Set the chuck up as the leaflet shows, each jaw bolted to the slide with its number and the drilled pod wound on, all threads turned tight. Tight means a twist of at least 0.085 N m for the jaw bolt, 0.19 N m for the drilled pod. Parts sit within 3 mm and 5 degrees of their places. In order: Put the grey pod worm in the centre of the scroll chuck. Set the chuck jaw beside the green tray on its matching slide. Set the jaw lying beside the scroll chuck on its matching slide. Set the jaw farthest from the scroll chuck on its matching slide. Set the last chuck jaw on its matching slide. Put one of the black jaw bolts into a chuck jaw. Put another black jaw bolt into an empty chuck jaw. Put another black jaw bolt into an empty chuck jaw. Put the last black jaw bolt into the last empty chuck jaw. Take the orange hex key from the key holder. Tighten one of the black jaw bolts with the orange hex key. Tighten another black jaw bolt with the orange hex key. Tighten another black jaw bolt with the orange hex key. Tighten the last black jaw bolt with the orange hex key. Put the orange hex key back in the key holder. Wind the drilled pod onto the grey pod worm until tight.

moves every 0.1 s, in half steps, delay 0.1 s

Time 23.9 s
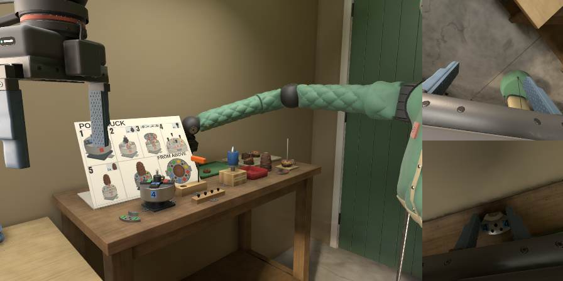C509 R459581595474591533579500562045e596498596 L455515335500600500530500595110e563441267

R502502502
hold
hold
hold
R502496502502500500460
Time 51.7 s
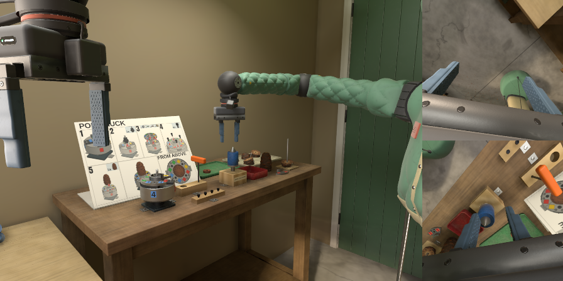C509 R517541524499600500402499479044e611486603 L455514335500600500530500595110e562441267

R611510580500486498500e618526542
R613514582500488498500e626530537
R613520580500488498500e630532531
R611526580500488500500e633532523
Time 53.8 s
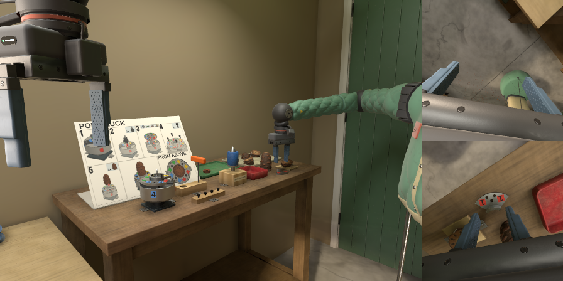C509 R574572565500600501410501457044e690506614 L455514335500600500530500595110e562441268

hold
hold
R504516500
R504532500
R504542500498500502500
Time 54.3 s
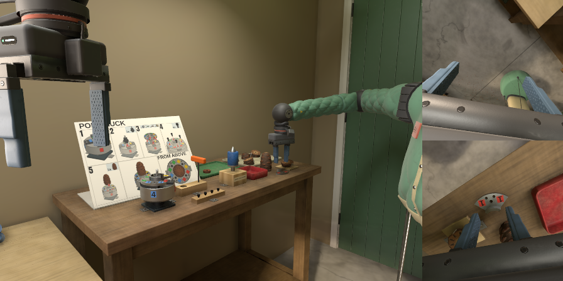C509 R574574565501600501410501457044e690506614 L455514335500600500530500595110e562441268

R502538500
R502530500
R502518500
R502508500
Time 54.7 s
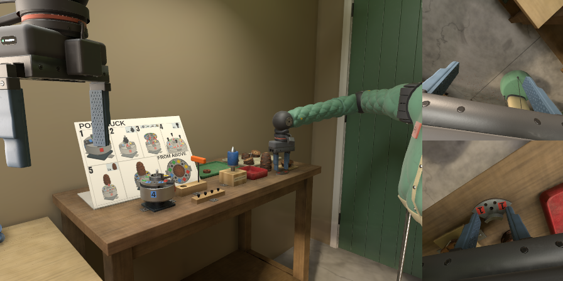C509 R575581565500600500410500457044e690507614 L455514335500600500530500595110e562441268

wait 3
R502496500500500500460
R502498500500500500460
R502498500500500500460
hold
hold
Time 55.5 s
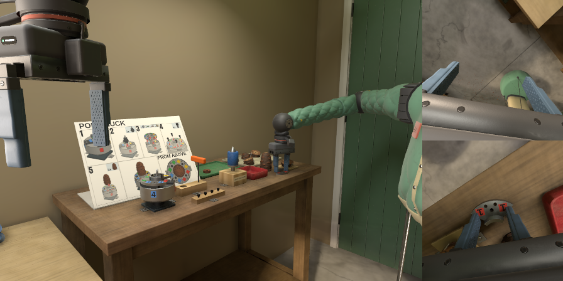C509 R575583565500600500410500457044e690507614 L455514335500600500530500595110e562441268

hold
hold
R502498498500500500467
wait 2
R502490500
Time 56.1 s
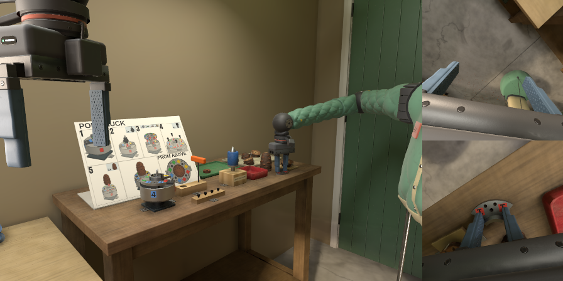C509 R575583565500600500410500457032e689507614 L455514335500600500530500595110e562441268

R502476500
R496454494500498500500
R483432483500494500500e464484508
R460416466502488500500e434476508
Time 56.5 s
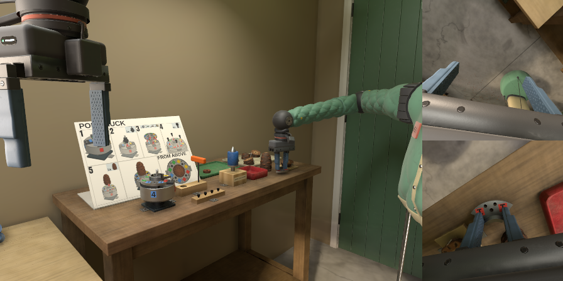C509 R574577564500600500410500456032e688506614 L455514335500600500530500595110e562441268

R437414447502482500500e398470510
R418422430500478500500e372466509
R410430423500476500500
R405438419500474500500
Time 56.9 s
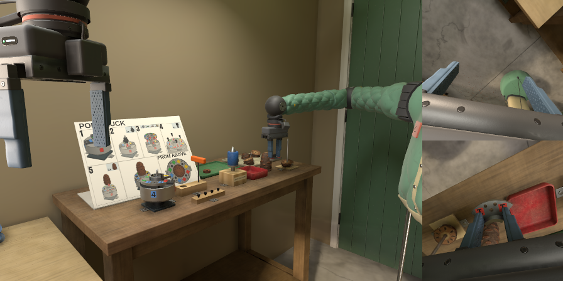C509 R560561553500600500417500445032e666499616 L455515335500600500530500596110e562441268

R405448417500472500500
R405454419498472500500
R403458417498472500500e352468468
R401462417500472502500e354470460
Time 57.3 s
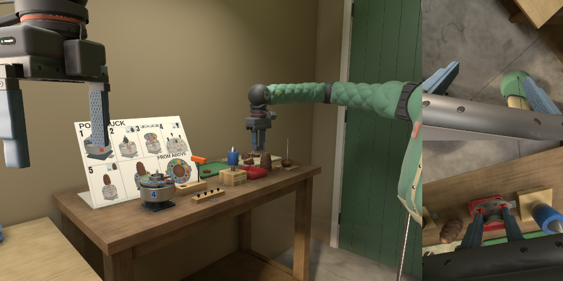C509 R542552538501600500427501431032e643494614 L455514335500600500530500595110e562441268

R401466417500472502500e359474454
R401470417500472502500e365478447
R401474417500472502500e366482439
R399476415500472502500e368484431
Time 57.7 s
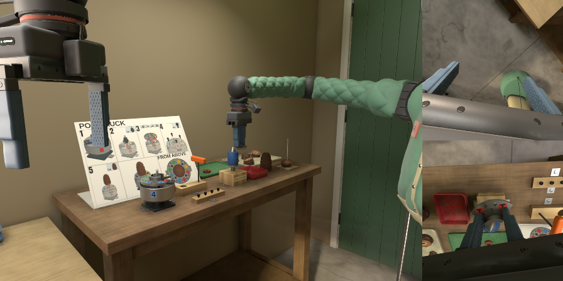C509 R521545521501600500443501418032e616488605 L455515334500600500530500595110e562440267

R399480417498472500500e376488427
R399482415498472500500
R397486416500472502500
R399494417500472502500
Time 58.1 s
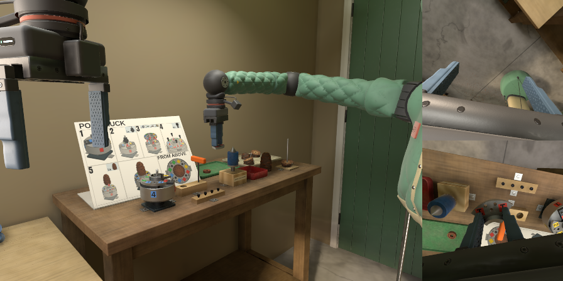C509 R499541503501600500461501408032e590484590 L455515334500600500530500595110e562441267

R399500417500472502500
R401508417498472502500e399514403
R401518419498472502500e404516399
R412530429500474502500
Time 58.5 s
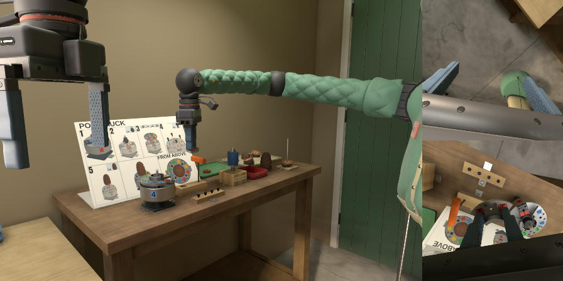C509 R478541485501600500480500402032e569485572 L455515334500600500530500595110e563440267

R427546440500478502500
R452550461500486502500
R477544485500494502500
R496528498
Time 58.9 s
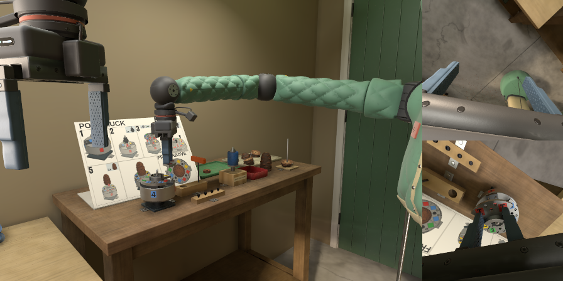C509 R462550472501600500496500400032e556489557 L455515334500600500530500595110e563440267

R502512504
hold
hold
hold
